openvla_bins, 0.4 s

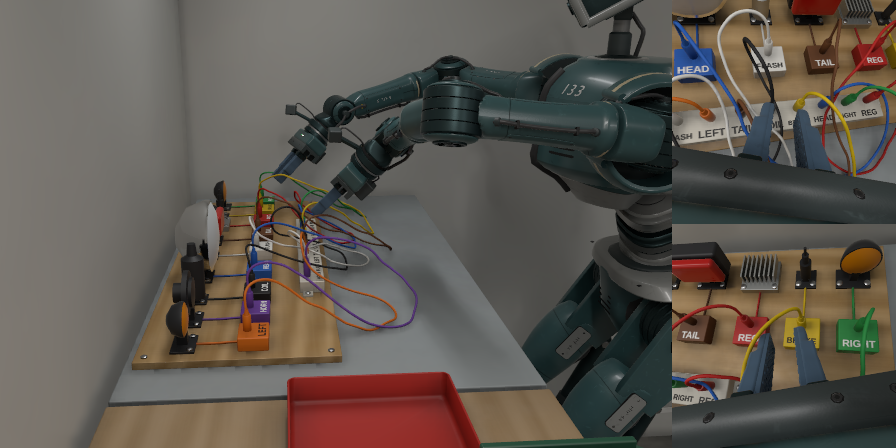R -133 -113 1609, -67 74 0, -32 -29 90, 21. L -31 -32 1356, -68 62 39, 25 -30 92, 22. Base. Camera 494, 0 -95 -30

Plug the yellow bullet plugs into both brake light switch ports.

188 89 81 128 131 130 120 160 100 51 128 118 126 120 128 128 128
